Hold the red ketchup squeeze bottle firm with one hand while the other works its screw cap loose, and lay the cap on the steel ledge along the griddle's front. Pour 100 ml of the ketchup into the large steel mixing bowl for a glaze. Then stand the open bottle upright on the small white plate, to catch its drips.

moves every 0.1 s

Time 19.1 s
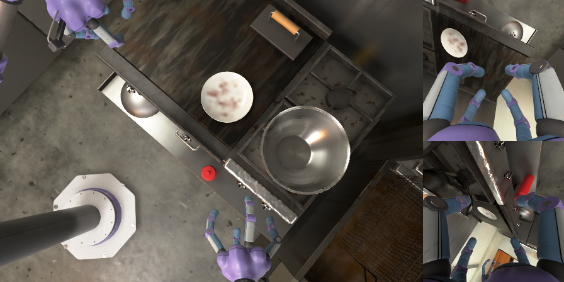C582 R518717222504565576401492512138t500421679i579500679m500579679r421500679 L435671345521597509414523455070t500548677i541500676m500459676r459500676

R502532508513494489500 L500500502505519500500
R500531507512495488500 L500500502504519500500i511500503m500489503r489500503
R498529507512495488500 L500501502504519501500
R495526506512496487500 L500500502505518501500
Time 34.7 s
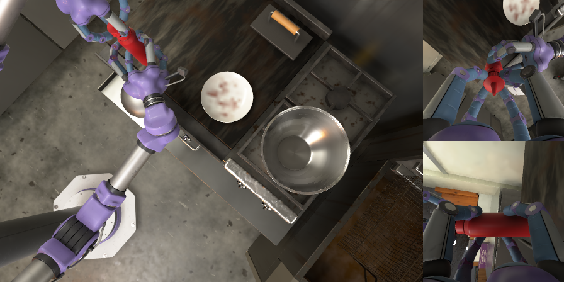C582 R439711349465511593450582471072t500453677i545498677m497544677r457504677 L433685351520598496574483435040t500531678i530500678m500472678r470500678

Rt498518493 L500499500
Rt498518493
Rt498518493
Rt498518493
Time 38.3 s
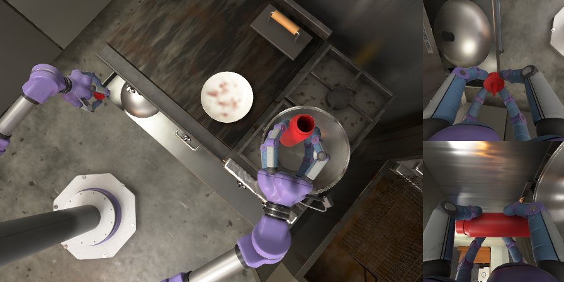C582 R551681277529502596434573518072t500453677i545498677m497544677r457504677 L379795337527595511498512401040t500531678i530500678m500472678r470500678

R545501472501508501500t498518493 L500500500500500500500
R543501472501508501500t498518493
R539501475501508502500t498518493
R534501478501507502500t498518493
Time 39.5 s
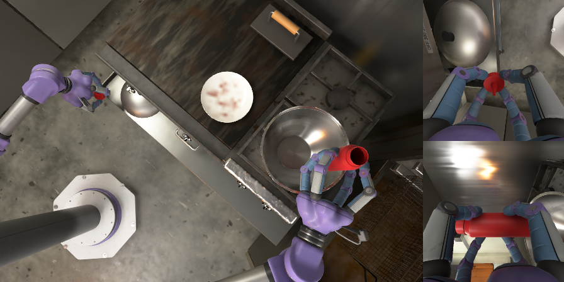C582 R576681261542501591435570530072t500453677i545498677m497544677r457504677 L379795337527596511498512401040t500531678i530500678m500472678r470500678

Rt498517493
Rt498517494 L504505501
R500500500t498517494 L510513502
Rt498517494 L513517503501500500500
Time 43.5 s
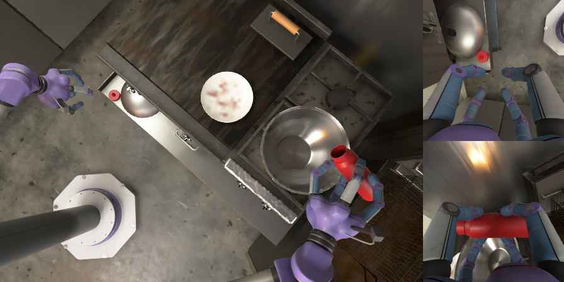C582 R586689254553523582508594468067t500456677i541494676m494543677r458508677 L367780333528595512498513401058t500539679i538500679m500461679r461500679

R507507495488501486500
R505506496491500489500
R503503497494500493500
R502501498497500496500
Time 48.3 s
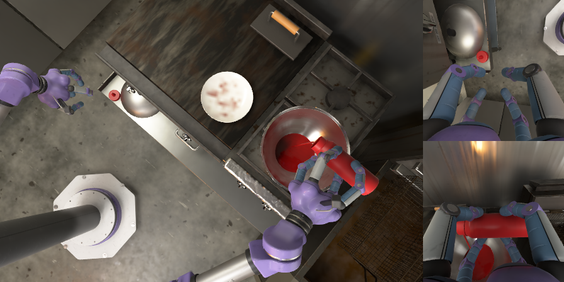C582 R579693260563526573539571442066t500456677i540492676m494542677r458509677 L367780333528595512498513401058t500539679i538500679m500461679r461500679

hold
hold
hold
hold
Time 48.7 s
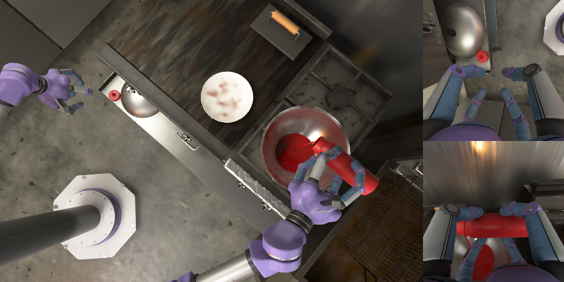C582 R579693260563526573539571442066t500456677i540492676m494542677r458509677 L367780333528595512498513401058t500539679i538500679m500461679r461500679

hold
hold
R502499499501500501500
R504499497502500502500
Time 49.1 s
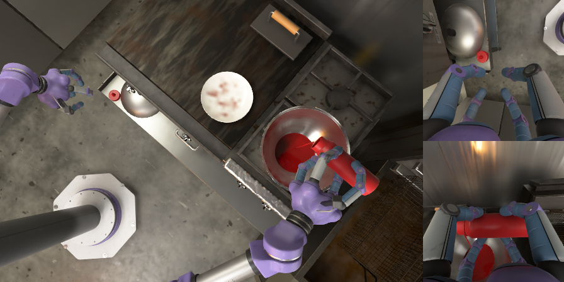C582 R579693260563526574538572442066t500456677i540492676m494542677r458509677 L367780333528595512498513401058t500539679i538500679m500461679r461500679

hold
hold
hold
R500500500
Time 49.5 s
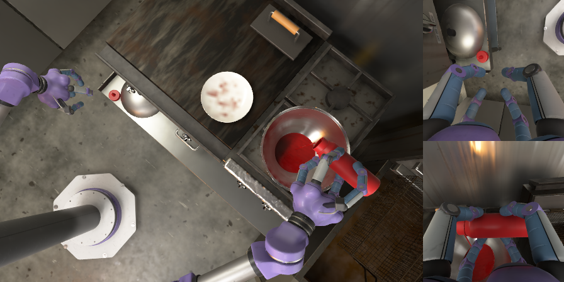C582 R580693259562526574537573443066t500456677i540492676m494542677r458509677 L367780333528595512498513401058t500539679i538500679m500461679r461500679

hold
hold
hold
hold
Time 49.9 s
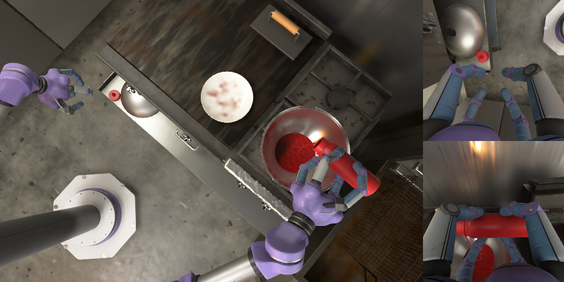C582 R580693259562526574537573443066t500456677i540492676m494542677r458509677 L367780333528595512498513401058t500539679i538500679m500461679r461500679

hold
hold
R500496500505500506500
R501493499510500512500
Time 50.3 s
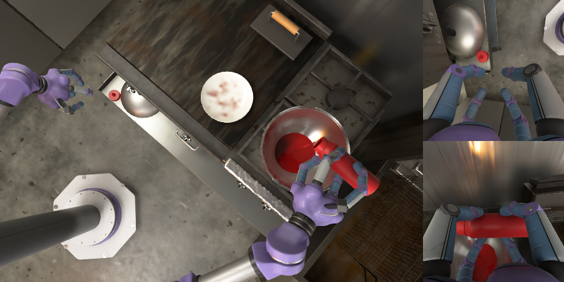C582 R580692260561526575533578447066t500456677i540492676m494542676r458509677 L367780333528595512498513401058t500539679i538500679m500461679r461500679

R501490498512500514500
R501490499511500513500
R501492500507500508500
R500497500
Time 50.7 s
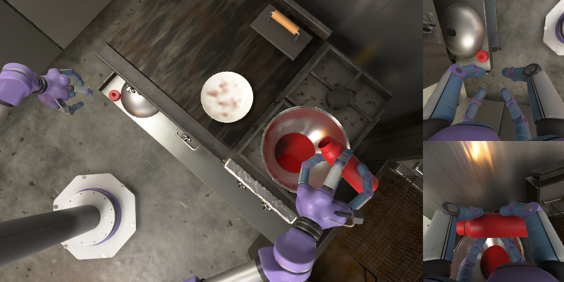C582 R580689259557525578520588457066t500456677i540492676m494542676r458509677 L367780333528595512498513401058t500539679i538500679m500461679r461500679

hold
hold
R497498502503500504500
R495497504507500508500
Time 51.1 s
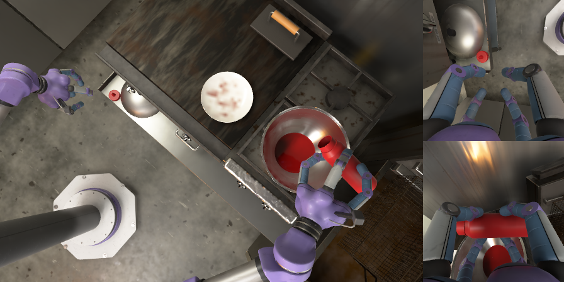C582 R579688260556525579517590460066t500456677i540492676m494542676r458509677 L367780333528595512498513401058t500539679i538500679m500461679r461500679

R492496505510500511500
R491496506511500513500
R491495507512500514500
R491495507512499514500
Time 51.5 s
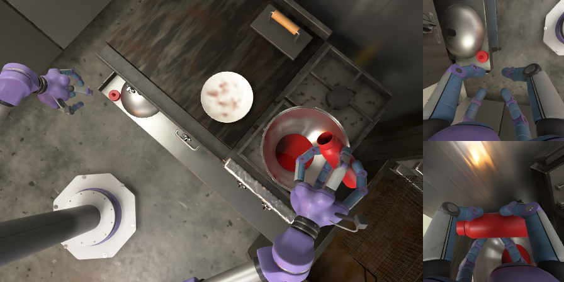C582 R576686263552522583498597476066t500456677i540492676m494542676r458509677 L367780333528595512498513401058t500539679i538500679m500461679r461500679

R491496507512499514500
R490495508512500514500
R484493516512499513500
R478491525512497512500
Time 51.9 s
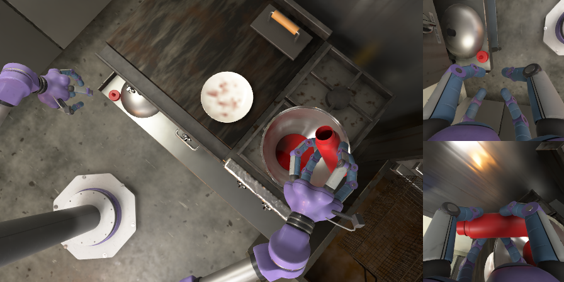C582 R570684268547516587479597493066t500456677i540492676m494541676r458509677 L367780333528595512498513401058t500539679i538500679m500461679r461500679

R472491533512495511500
R467492538512495511500
R465494540511495511500
R464495540511495511500
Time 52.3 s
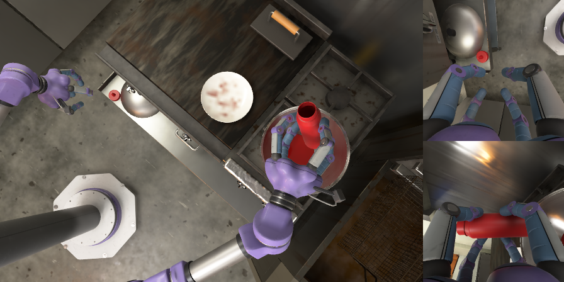C582 R556680284539508592463592507066t500456677i540492676m494541676r458509677 L367780333528595512498513401058t500539679i538500679m500461679r461500679

R464498539511495511500
R463501538510495512500
R462505537509495513500
R462511536508496513500
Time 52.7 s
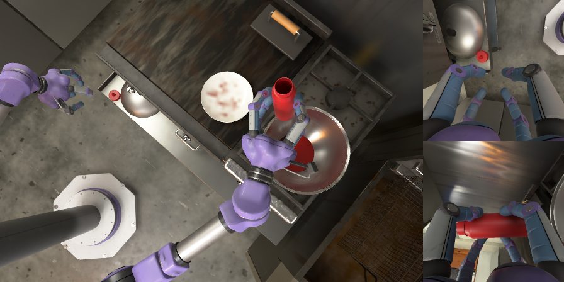C582 R540682300532502595445582517066t500456677i540492676m494541676r458509677 L367780333527595512498513401058t500539679i538500679m500461679r461500679

R463521532507497513500
R465527528505498513500
R465533524503499512500
R466535521503499509500
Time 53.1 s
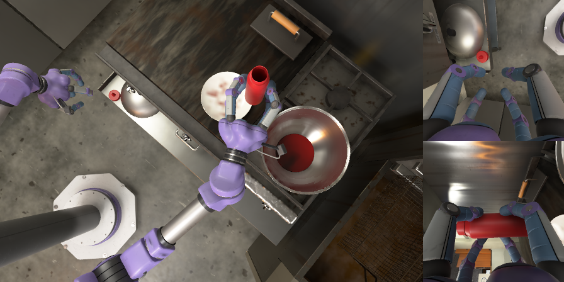C582 R525694312530501596431570521065t500456677i540492676m494541676r458509677 L367780333527595512498513401058t500539679i538500679m500461679r461500679

R467539517502501505500
R469540514500502501500
R472538510500503500500
R478534507500503500500
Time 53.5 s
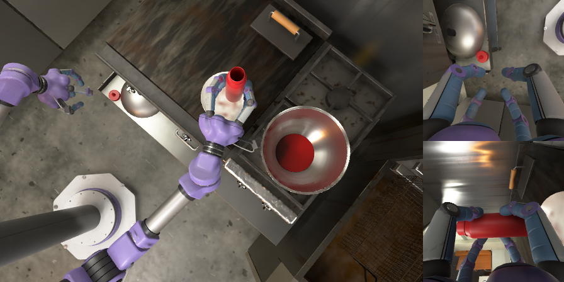C582 R513710317533500594430568524065t500456677i540492676m494541676r458509677 L367780333528595512498513401058t500539679i538500679m500461679r461500679

R484530504500503500500
R489523503500503500500
R495514501
hold
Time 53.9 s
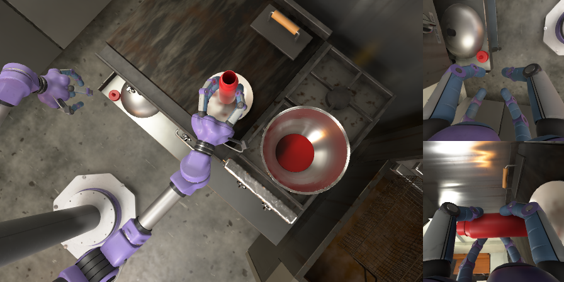C582 R509718318536500593431568526065t500456677i540492676m494541676r458509677 L367780333528595512498513401058t500539679i538500679m500461679r461500679

hold
hold
hold
R501508500500500501500t500521492i471509487m507469487r532490486
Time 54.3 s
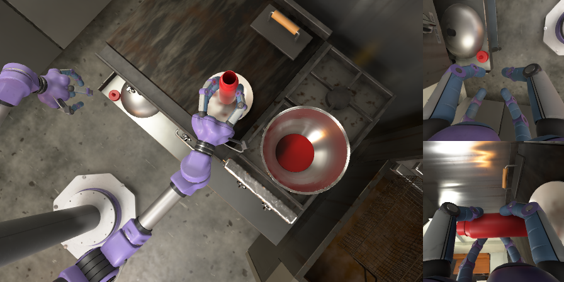C582 R509718318536500593431568526065t500456677i540492676m494541676r458509677 L367780333528595512498513401058t500539679i538500679m500461679r461500679

R501515500
R501518500501500500500
R501514499501500500500
R500511499
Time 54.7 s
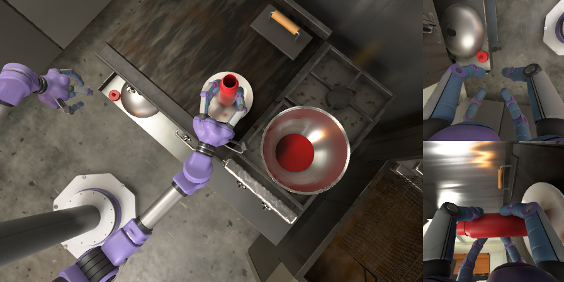C582 R509725318536500593431567527065t500456677i540492676m494541677r458509677 L367780333528595512498513401058t500539679i538500679m500461679r461500679

R500509500
hold
hold
hold
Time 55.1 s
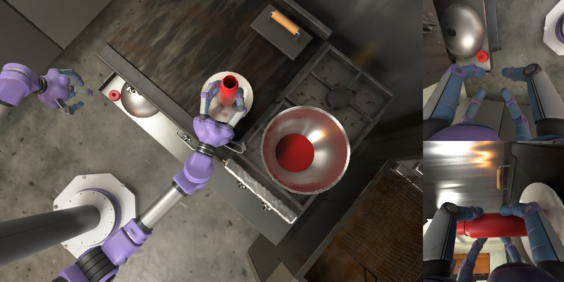C582 R509726318536500593431567527065t500456677i540491676m494540677r459509677 L367780333528595512498513401058t500539679i538500679m500461679r461500679

R500502500t500511496i485504494m504484494r517496494
Rt500501500i499500500m500499500r500500501
Rt500498500i502500500m500502500r498500500
Rt500496500i504501500m501504500r496499500
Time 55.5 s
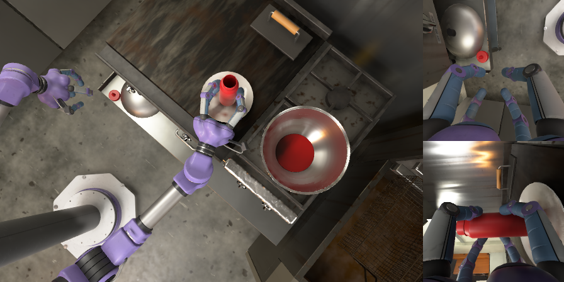C582 R509727318536500593431567527069t500454678i541490677m492542678r456510678 L367780333528595512498513401058t500539679i538500679m500461679r461500679

Rt500490500i513504501m504513500r488496500
Rt500478500i527505501m505526500r476495500
R500500500i525508502m506524501r476491500
Rt500490501i514506501m504513501r487494500
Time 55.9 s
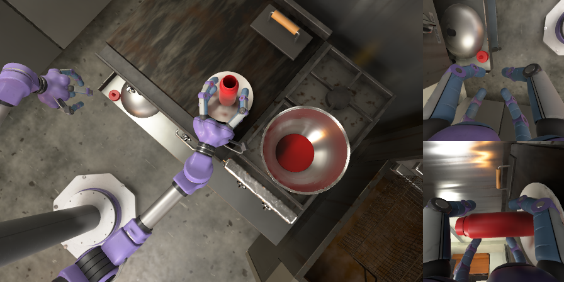C582 R509727318536500593431567527109t500435678i563495678m497563678r437505678 L367780333528595512498513401058t500539679i538500679m500461679r461500679

Rt500500501m503503501r497496501
Rr502498501
Ri499501500
hold
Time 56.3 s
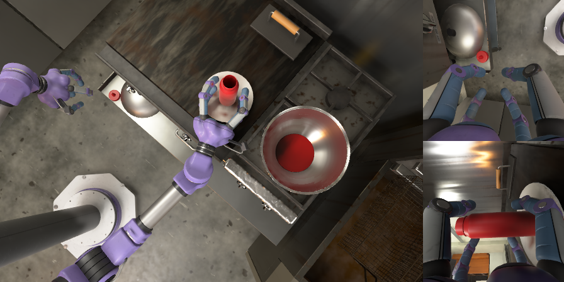C582 R509727318536500593431567527112t500434679i567499679m500566679r434500679 L367780333528595512498513401058t500539679i538500679m500461679r461500679

R499498497
R497495492
R493491483
R490487475
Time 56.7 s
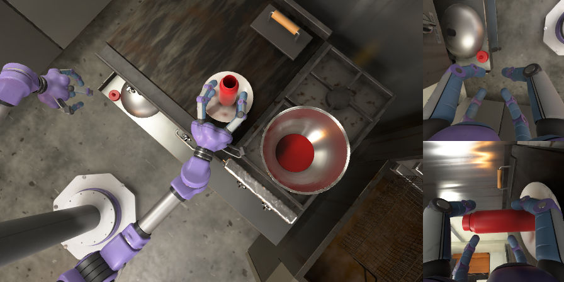C582 R507724313536500593431567527112t500435679i566500679m500566679r434500679 L367780333528595512498513401058t500539679i538500679m500461679r461500679

R487485468
R486484464
R486484464
R487486467
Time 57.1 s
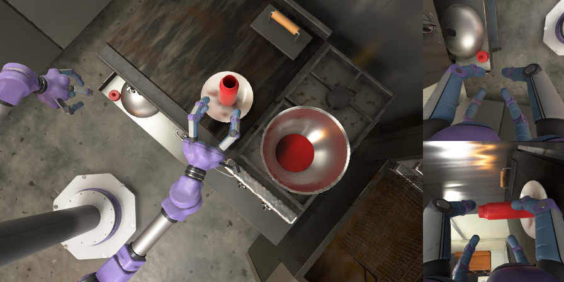C582 R502718298536501593431567527112t500435679i566500679m500566679r434500679 L367780333528595512498513401058t500539679i538500679m500461679r461500679

R489488472
R491490478
R494493486
R497497494
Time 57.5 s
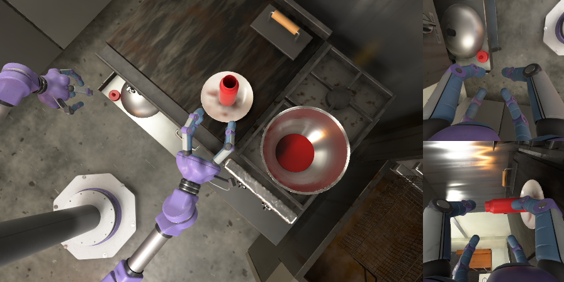C582 R498714290536500593431567527112t500435679i566500679m500566679r434500679 L367780333528595512498513401058t500539679i538500679m500461679r461500679

hold
hold
hold
hold
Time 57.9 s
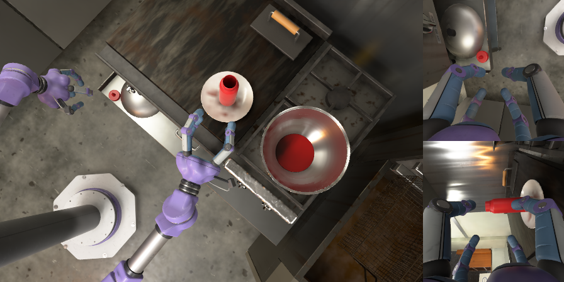C582 R498714290536500593431567527112t500435679i566500679m500566679r434500679 L367780333528595512498513401058t500539679i538500679m500461679r461500679

hold
hold
hold
hold
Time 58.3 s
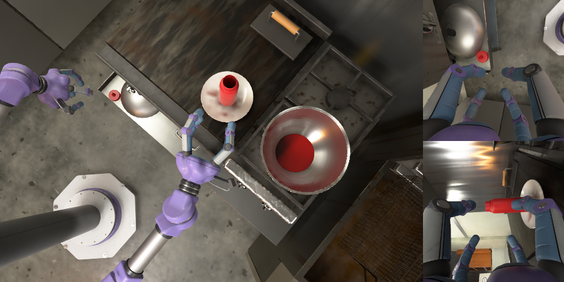C582 R498714290536500593431567527112t500435679i566500679m500566679r434500679 L367780333528595512498513401058t500539679i538500679m500461679r461500679

hold
hold
hold
hold
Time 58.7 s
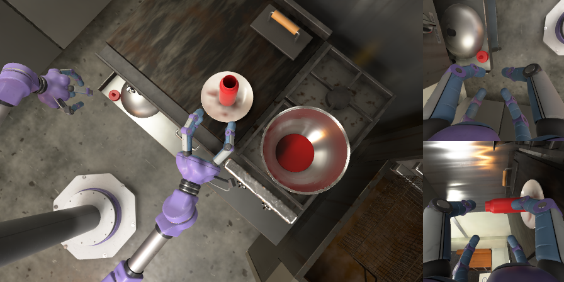C582 R498714290536500593431567527112t500435679i566500679m500566679r434500679 L367780333528595512498513401058t500539679i538500679m500461679r461500679

hold
hold
hold
hold
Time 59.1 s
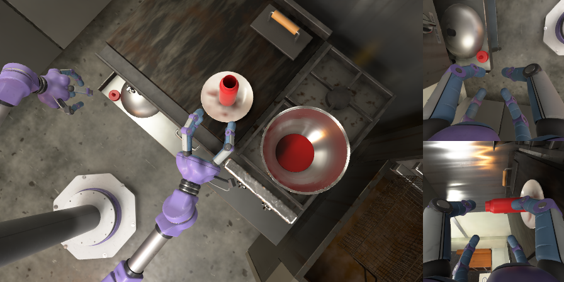C582 R498714290536500593431567527112t500435679i566500679m500566679r434500679 L367780333528595512498513401058t500539679i538500679m500461679r461500679

done
